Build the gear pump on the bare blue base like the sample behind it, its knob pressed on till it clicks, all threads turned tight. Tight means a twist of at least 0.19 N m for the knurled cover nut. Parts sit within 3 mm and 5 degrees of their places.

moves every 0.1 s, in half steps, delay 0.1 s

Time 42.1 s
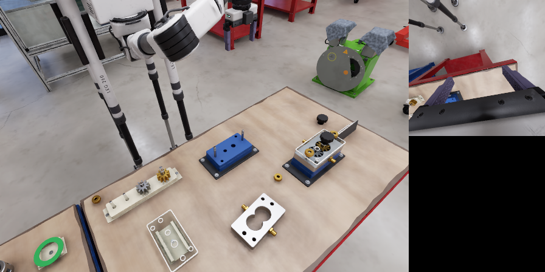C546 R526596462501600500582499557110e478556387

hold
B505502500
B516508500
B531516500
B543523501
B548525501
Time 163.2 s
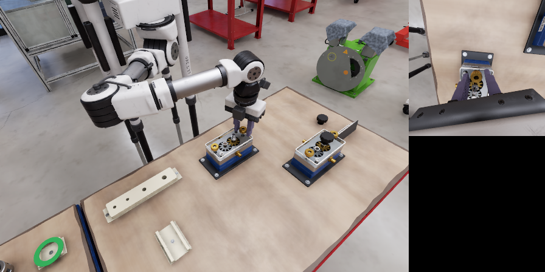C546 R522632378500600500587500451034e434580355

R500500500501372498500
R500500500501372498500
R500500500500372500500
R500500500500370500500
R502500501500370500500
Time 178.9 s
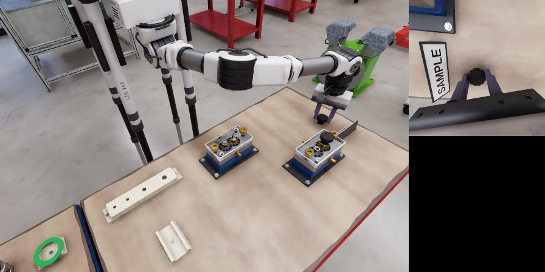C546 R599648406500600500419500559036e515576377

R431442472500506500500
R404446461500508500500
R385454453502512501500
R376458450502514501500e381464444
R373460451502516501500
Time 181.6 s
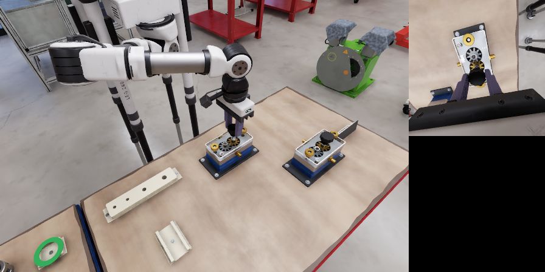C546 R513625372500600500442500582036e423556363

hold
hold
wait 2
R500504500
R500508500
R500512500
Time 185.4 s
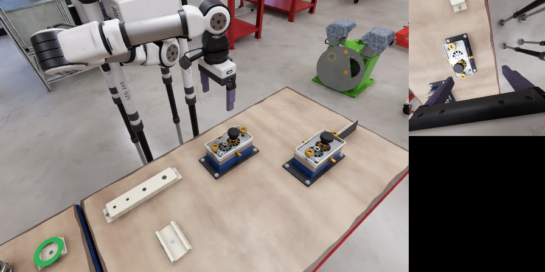C546 R502603386500600499442501582110e413553370

hold
hold
hold
hold
hold
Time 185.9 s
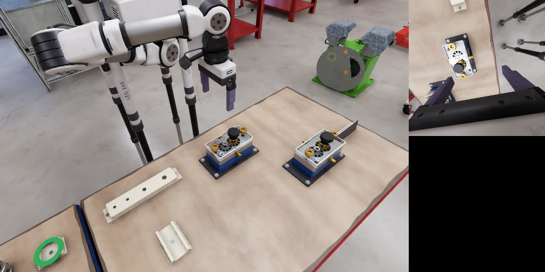C546 R502603386500600499442501582110e413553370

hold
hold
hold
hold
hold
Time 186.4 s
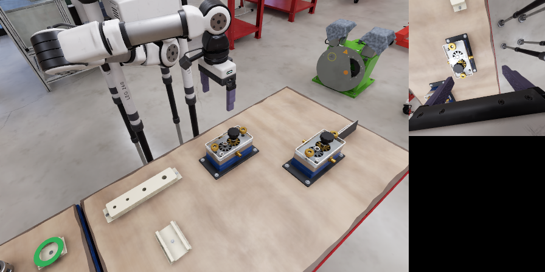C546 R502603386500600499442501582110e413553370

done
